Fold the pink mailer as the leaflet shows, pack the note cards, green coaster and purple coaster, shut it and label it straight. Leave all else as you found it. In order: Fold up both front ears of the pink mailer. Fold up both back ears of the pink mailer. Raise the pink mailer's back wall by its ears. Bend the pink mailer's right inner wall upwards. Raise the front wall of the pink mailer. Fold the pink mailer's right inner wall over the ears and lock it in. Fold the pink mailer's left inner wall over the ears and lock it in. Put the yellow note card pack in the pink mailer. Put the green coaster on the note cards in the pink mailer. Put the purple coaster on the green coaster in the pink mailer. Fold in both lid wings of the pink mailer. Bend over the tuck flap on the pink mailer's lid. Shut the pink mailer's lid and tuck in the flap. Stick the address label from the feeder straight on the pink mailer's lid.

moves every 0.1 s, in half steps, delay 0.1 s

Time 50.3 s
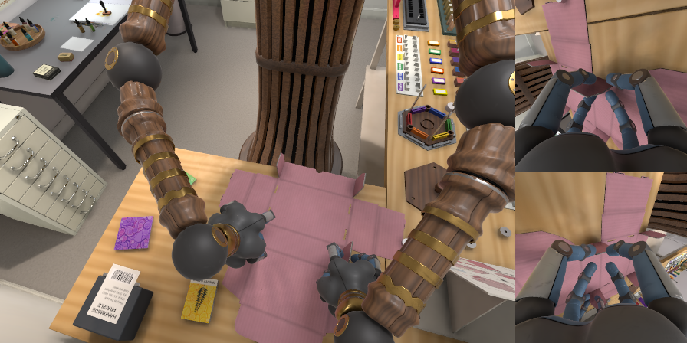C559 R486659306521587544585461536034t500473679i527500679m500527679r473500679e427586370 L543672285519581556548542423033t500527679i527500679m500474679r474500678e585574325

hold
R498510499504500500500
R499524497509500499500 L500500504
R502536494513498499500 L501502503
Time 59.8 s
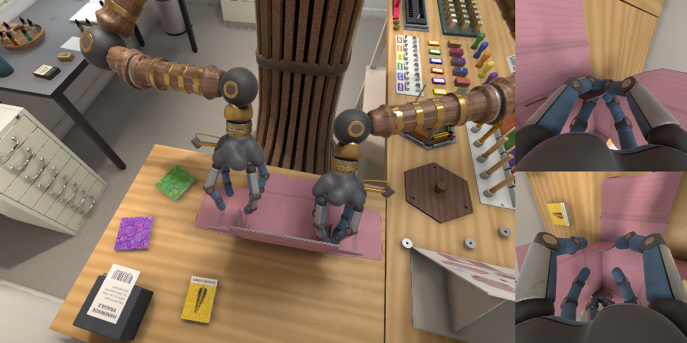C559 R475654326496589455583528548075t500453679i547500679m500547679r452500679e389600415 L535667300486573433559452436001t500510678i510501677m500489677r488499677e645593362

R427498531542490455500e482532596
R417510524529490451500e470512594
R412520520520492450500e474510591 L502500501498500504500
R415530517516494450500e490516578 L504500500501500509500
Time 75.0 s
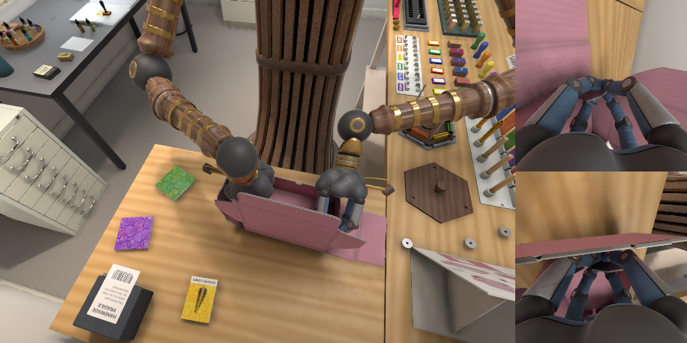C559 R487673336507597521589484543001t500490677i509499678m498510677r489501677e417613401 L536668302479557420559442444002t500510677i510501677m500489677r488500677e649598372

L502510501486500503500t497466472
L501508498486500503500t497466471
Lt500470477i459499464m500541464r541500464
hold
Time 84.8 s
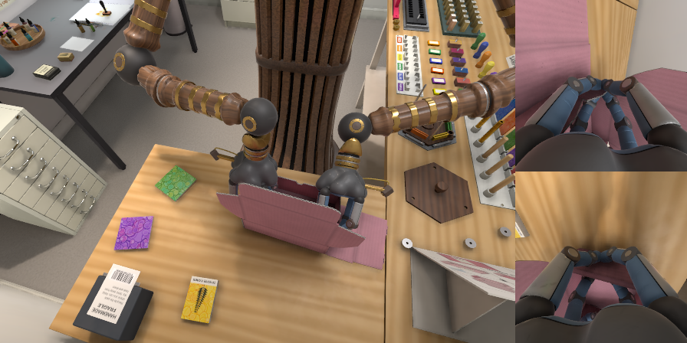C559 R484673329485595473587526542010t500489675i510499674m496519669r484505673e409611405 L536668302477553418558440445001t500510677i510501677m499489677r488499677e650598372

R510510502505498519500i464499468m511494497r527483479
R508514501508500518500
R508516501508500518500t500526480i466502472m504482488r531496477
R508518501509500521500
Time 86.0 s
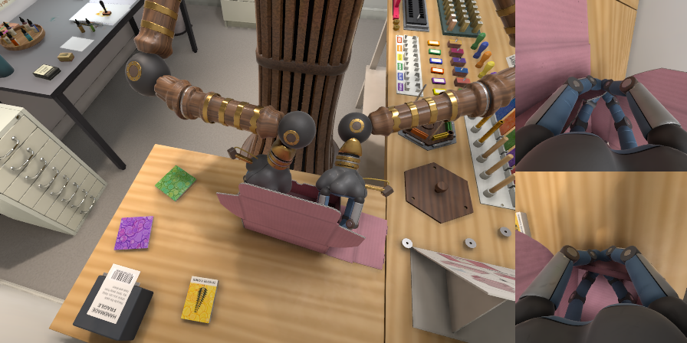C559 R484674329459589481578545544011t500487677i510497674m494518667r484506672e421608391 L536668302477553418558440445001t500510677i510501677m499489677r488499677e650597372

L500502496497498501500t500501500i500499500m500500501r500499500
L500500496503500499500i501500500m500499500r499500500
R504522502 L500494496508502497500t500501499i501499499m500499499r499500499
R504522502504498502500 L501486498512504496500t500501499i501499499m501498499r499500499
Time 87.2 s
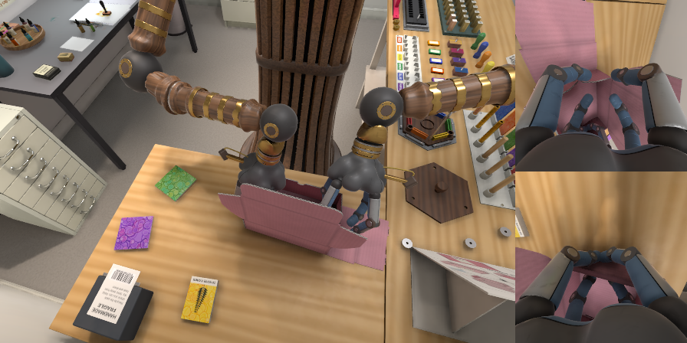C559 R485673329476594475584533543010t500489675i509499673m494519669r485508672e412611401 L542655308480584450548464420068t500544679i543500679m500456679r457500679e657565354

R497498503497500490500t500525482i467500472m506481487 L529478514543502494500m500498500e504440480
R497496503499500493500i468499473 L521482511535502495500e502478494
R498496504498500495500 L514490508523502496500e500488496
L507496505e496492494
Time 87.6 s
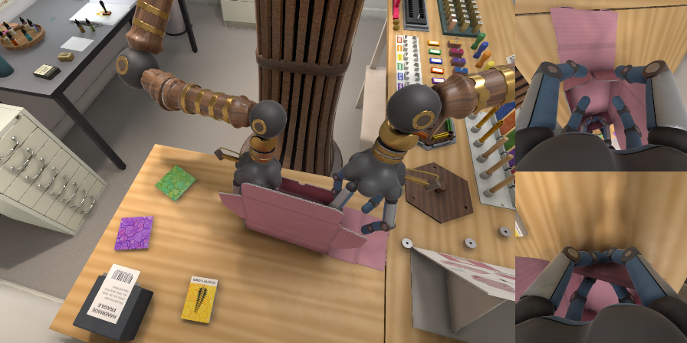C559 R485673329483595474586527543010t500490675i509500673m494519669r485508672e409611405 L548651311483596476545486412075t500547679i547500679m500453678r453500679e658557352

L501498503503500499500
Ri468499474
hold
Rm505480486
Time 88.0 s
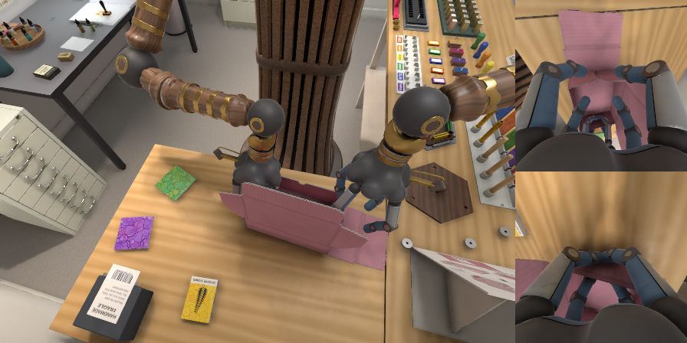C559 R485673329483595473586527543010t500490675i509500673m494519669r485508672e409611405 L549651312483596479545488412075t500547679i547500679m500453679r453500679e658556352

hold
R497500503 L497502501
hold
Ri469498474
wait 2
R490500503i469498475 L501500503503500503500
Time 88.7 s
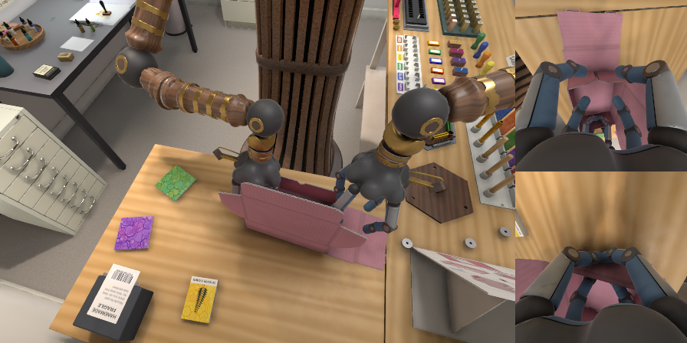C559 R485673329483595473586527543010t500490675i509500673m495519669r485508672e409611405 L549652311483596479545488412075t500547679i547500679m500453679r453500679e658557352

R482500501500498500500 L504504502510500508500
R469498502500496500500 L507506499518502514500
R455498503500496500500 L513508495522502520500
R447500502500496500500t500524481m504479485 L516510493526502526500
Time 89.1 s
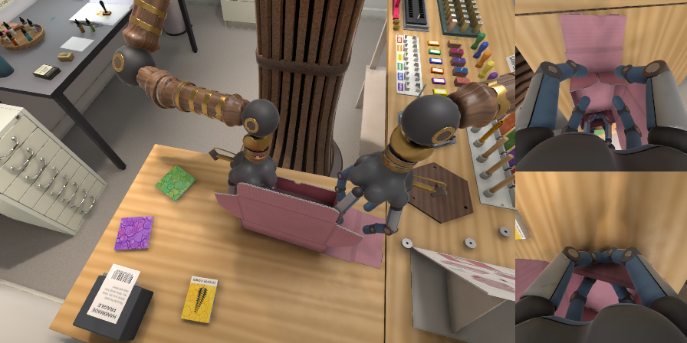C559 R480673329484595473585527544010t500490675i509500673m495519669r485508672e404610408 L550653311476596488545500411075t500547679i547500679m500453679r453500679e661556356

R445500503500496500500 L516512493528502527500
R447498502501496498500 L514514493528500527500
R452498502500496496500 L513518495524500525500
R462500504497496490500 L515524495518502520500
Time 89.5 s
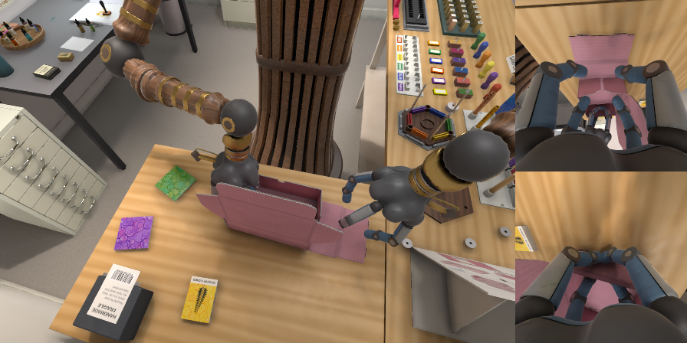C559 R469673329486595472584526547010t500490675i509500673m495519669r485508672e396607414 L553656310457590508542527413075t500547679i547500679m500453679r453500679e665563362

R474500505495498485500t500524482r528492478 L516528498511502515500
R483498504492500482500m505482488 L513530499505500513500
R490498504493500480500 L513530499504498510500
R493500506496500483500 L511524500502500505500
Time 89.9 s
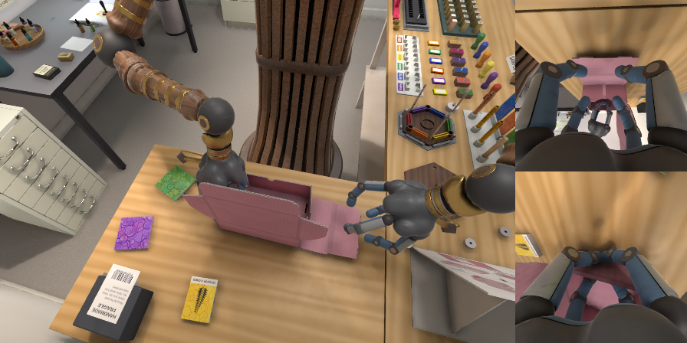C559 R464673329497595468586519547010t500490675i509500673m495519669r485508672e390607425 L556662309447583515537539415075t500547679i547500679m500453679r453500679e665572368

R494500504498500488500 L504516500501500503500e494510500
Ri470497476r529492477 L502506501
hold
L499498502
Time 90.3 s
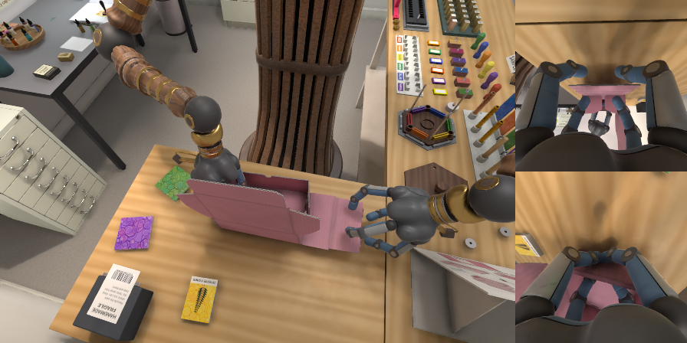C559 R463673330503594467587514547010t500490675i509500673m495519669r486508672e389607428 L557665309445582516536541416075t500547679i547500679m500453679r453500679e664573369

R499498502498500499500
hold
hold
hold
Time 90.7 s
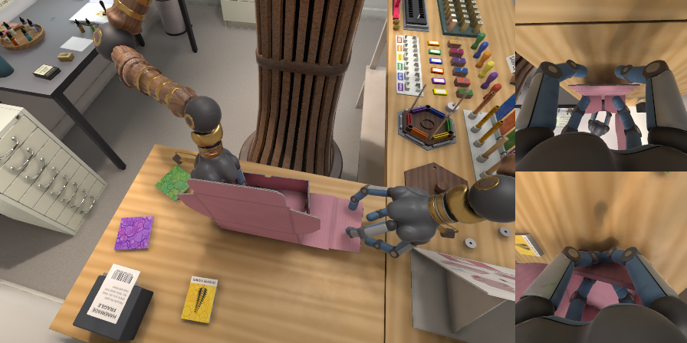C559 R463673330503594467587514547010t500490675i509500673m495519669r486508672e389607428 L557665309445582516536541416075t500547679i547500679m500453679r453500679e664573368

L495502507
L488504513500498500500
L481504516
R498498504500500500500 L474504517497498501500
R501498503501500503500 L470500516499498502500
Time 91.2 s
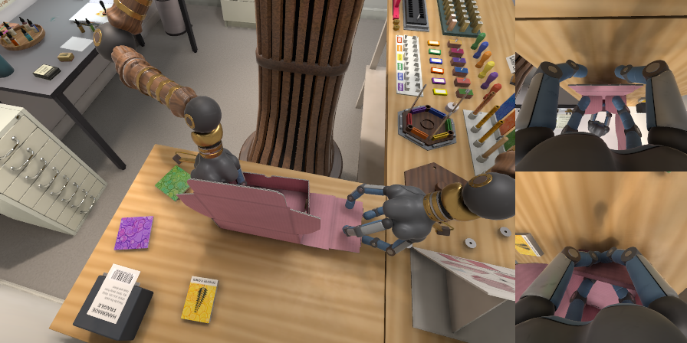C559 R463673330503594467587514547010t500490675i509500673m495519669r486508672e389607428 L554666311445582515537541416075t500547679i547500679m500453679r453500679e664575369

R502498501501500507500 L473494513500498504500
R504498500503500514500 L482488508499498508500
R509500499504500521500 L490482504498498510500e505508513
R511500500506500522500 L491478505499496513500e507508516
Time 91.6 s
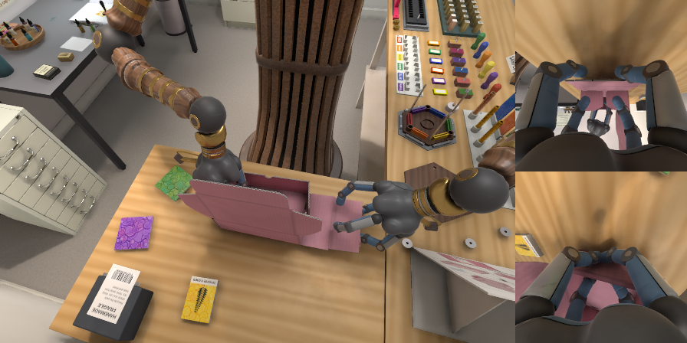C559 R464673329495595469586520547010t500490675i509500673m495519669r486508672e391606421 L549665313441580514537542417075t500548679i547500679m500453679r453500679e664577371

R509502499505500519500 L491476505499496513500e507514520
R504504500504500512500 L486470507497496512500e506514522
R501506503m506482488 L479460509497496512500e506510517
R498508504501500503500t500525481i469497476 L472452510497496512500e505506513
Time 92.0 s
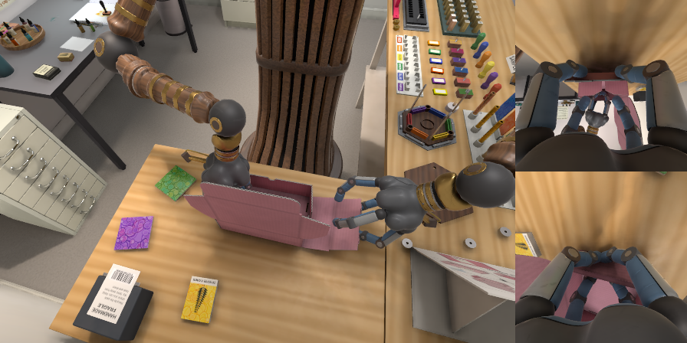C559 R465673329485595472583528548010t500490675i509500673m495519669r485508672e394606415 L547659314434574511535544417076t500548679i548500679m500453679r453500679e666579375

L468450511497496512500t500498501e504504510
L461452512497496512500t500498500
L455456514499496513500
L450462516500496511500i499499499
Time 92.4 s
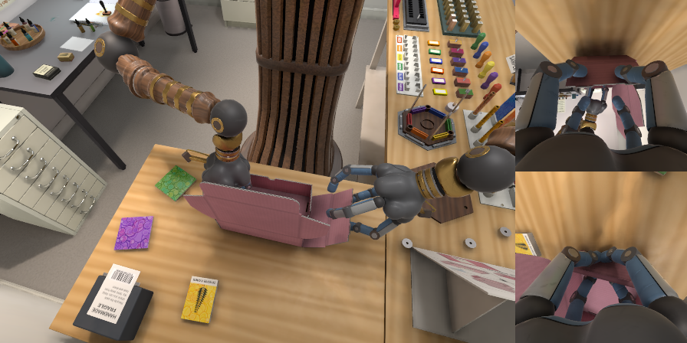C559 R465673329485595472583528548010t500490675i509500674m495519669r485508672e395606414 L539649316427568508534545418075t500547679i548501679m500453679r453500679e667580378

L448468518499496508500
L443474518497496507500t500501500i497498499e488508487
L440480519498496506500
L440488519498496504500
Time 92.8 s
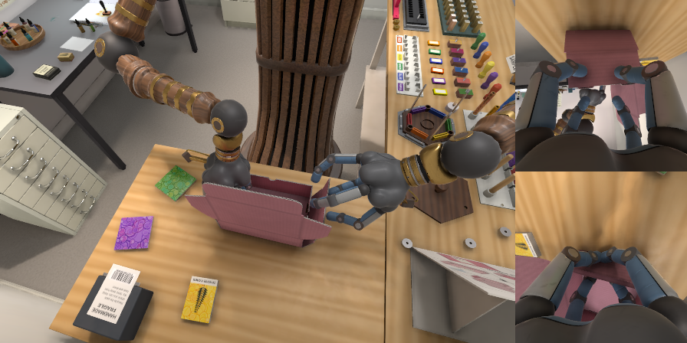C559 R465673329484595472583528548010t500490675i509500673m495519669r485508672e395606414 L527642319423564505534546418075t500547679i548500679m500453679r453500679e664582375

Ri470496475r529491476 L440494519497494503500
L443502518
Ri470496476 L448508518496496500500
Rm506483489 L449518518e473520482
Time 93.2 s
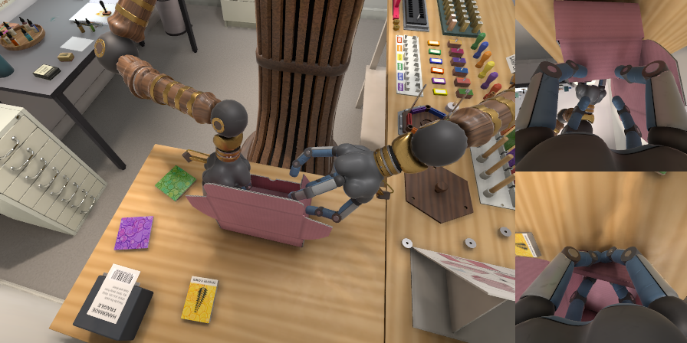C559 R465673329484595472583528548010t500490675i509499673m495519669r486508672e395606414 L515642322423563501536545418075t500547679i547500678m500453679r453500679e659585371

L455526516497496501500e471524486
L463534511i500499501
L470538509i501499501
L480530507
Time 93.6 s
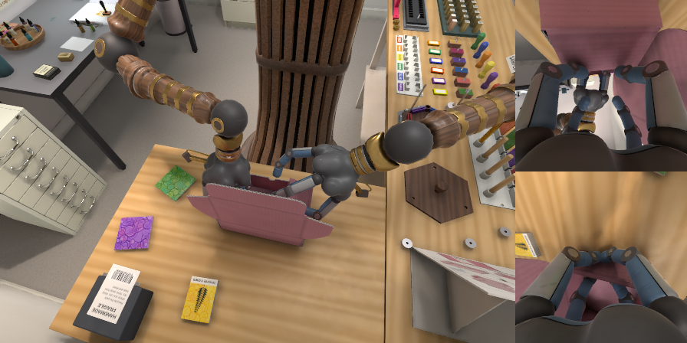C559 R465673329484595472583528548010t500490675i509499673m495519669r486508672e395606414 L506648325422563499537544418075t500547679i544499678m500453679r453500679e654590369

L490520504i503500501
L494510504
Li504500501
hold
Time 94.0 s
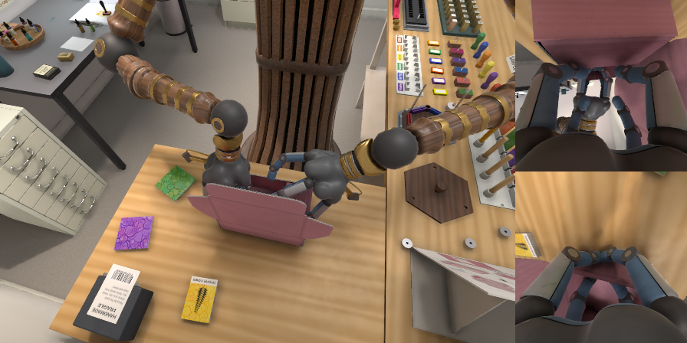C559 R465673329484595472583528548010t500490675i509499673m495519669r486508672e395606414 L504652325422563499537544418075t500547679i545499678m500453679r453500679e652592369

Li504501501
L501498503i505501502
L506490500
L515480500502502501500i505501501
L531468498503502499500
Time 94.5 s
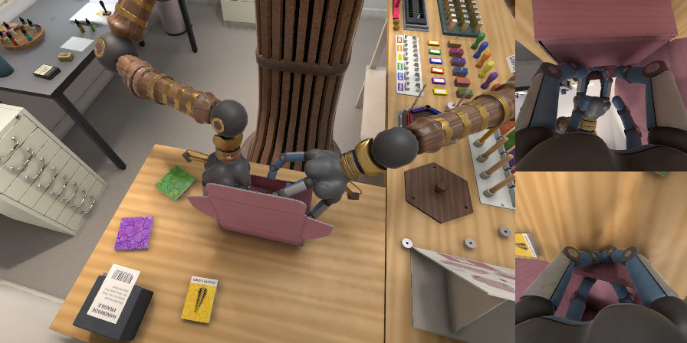C559 R465673329484595472583528548010t500490675i509499673m495519669r486508672e395606414 L505651325422563499537544418075t500547679i547499679m500453679r453500679e654590369

L548462494503500499500
Rm506484490 L561466488i503501500
L571476486
L576492483i501501500
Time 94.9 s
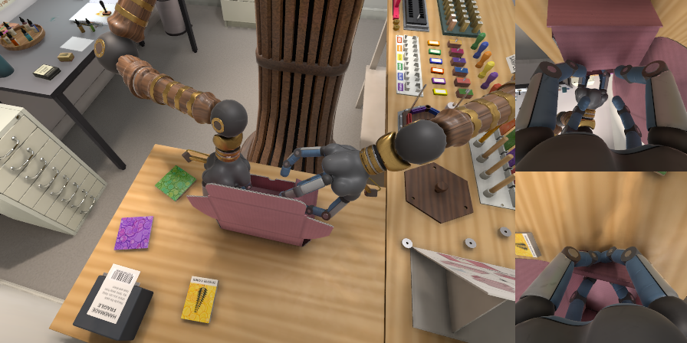C559 R465673329484595472583528548010t500490675i509499673m495519669r486508672e395606414 L515644323423563500537546419075t500547679i549500679m500453679r453500679e660585372

L578504482
L582512479501502498500i499501500e529486535
L586514479500502496500e526484532
Rm507484490 L588516475499500493500i498500500e524482527
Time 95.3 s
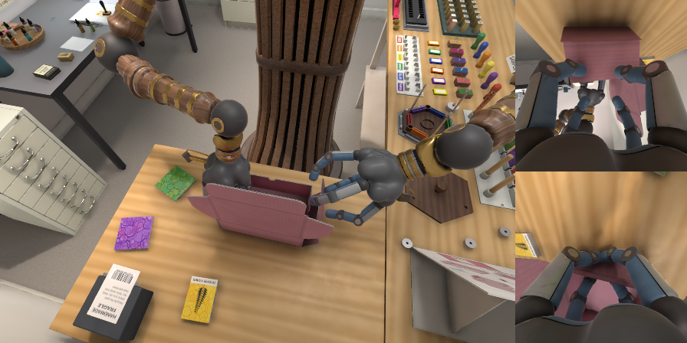C559 R465673329484595472583528548010t500490675i509499673m495519669r486508672e395606414 L535645318423564501537545419075t500547679i550501679m500453679r453500679e670580383

L589516473498500488500i498499500e521476517
L584514469498500484500e518468503
L574512466496500483500e514466493
L554508472497500486500
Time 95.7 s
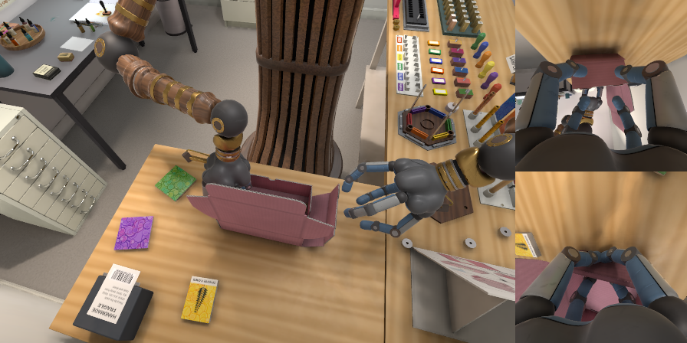C559 R465673329484595472583528548010t500490675i509499673m495519669r486508672e395606414 L554649312429570499541541418075t500547679i548500679m500453679r453500679e674574386

Ri470495476 L533504483497500490500
Rr529490476 L513502495
L504500500499500497500
hold
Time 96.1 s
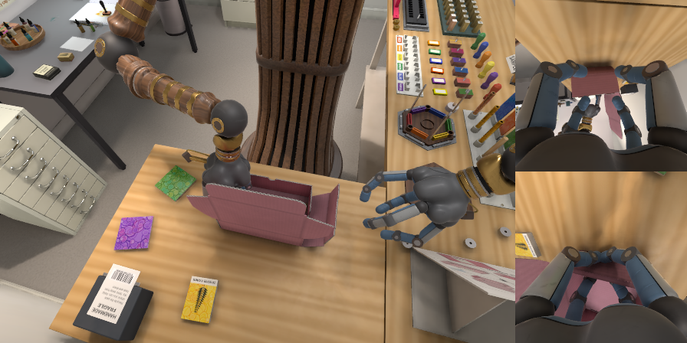C559 R465673329484595472583528548010t500490675i509499673m495519669r486508672e395606414 L561650308433574498543537418075t500547679i547500679m500453679r453500679e675572385

hold
Rm507485491 L492510503
L485526505
L481544505
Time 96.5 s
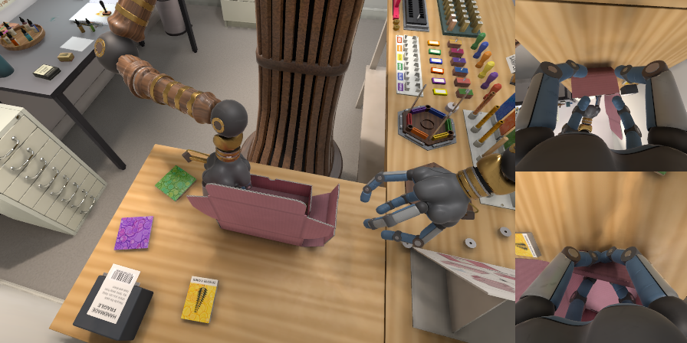C559 R465673329484595472583528548010t500490675i509499673m495519669r486508672e395606414 L561651308433574498543537418075t500547679i547500679m500453679r453500679e675573385

L478556506e479532489
L473554508501500503500e479532489
L468542511500500504500e477534493
L459526511501500509500e476540501
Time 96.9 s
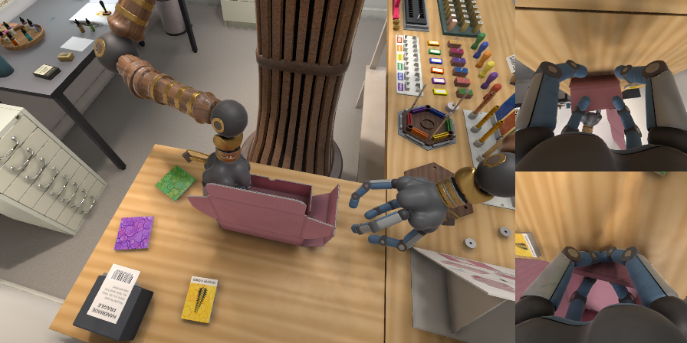C559 R465673329484595472583528548010t500490675i509499673m495519669r486508672e395606414 L556662309432574499542538418075t500547679i547500679m500453679r453500679e671579384

L448512516503500514500e474544505
L442500515504498517500e475542503
L440490514505498515500
L442484515503500510500
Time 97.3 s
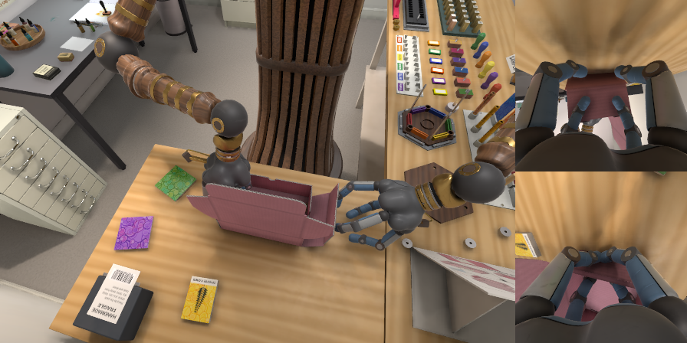C559 R465673329484595472583528548010t500490675i509499673m495519669r486508672e395606414 L544665312425566500538544419075t500547679i547500679m500453679r453500679e665590385

L445482514
Rm507486491 L448480511499500493500
L451476508496500483500m500499501e491454432
Ri467501472m508483489r530487475 L453476509493500475500
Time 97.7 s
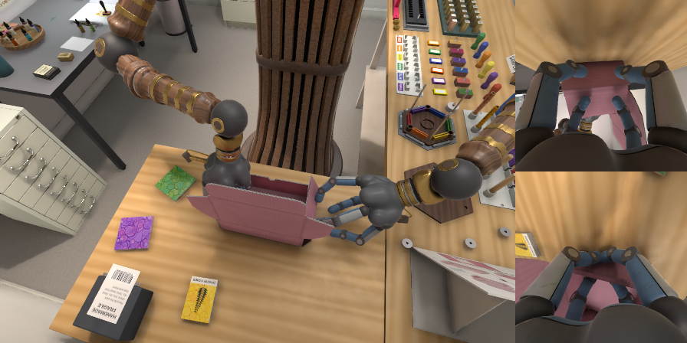C559 R465673329484595472583528548010t500490675i509499673m495519669r486508672e395606414 L533661314425566501538544419074t500547679i547500679m500453678r453500679e662586376

L454478512489498469500
L455482514484494470500
L459488516480492470500
L465494512476490469500m499498501
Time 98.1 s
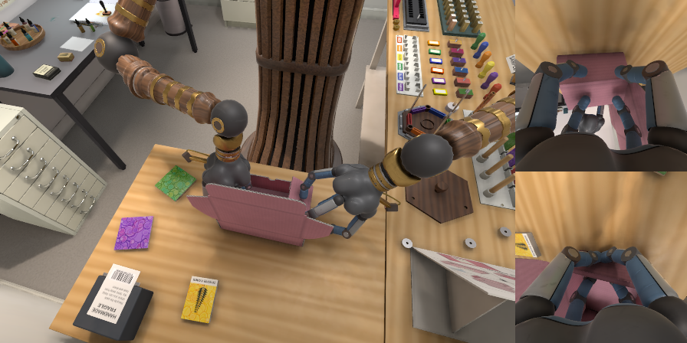C559 R465673329484595472583528548010t500490675i509500673m495519669r486508672e395606414 L524658316441581492548527417074t500547679i547500679m500454679r453500679e657578362

L473500508472490467500
L481508505469490466500m500497501
L486512503467490465500e435540469
L489512500463492468500m500498500
